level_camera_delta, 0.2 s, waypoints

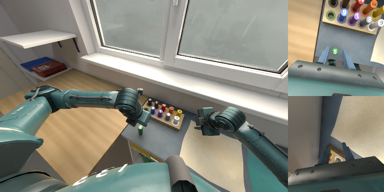R 268 454 301, -3 86 50, 6 50 -86, 38. L -16 415 281, 16 94 29, 87 0 -50, 41. Base. Head 15 42. Camera 1302, 0 67 74, 100 0 0

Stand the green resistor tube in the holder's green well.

R500500500 L500506500 B500500500
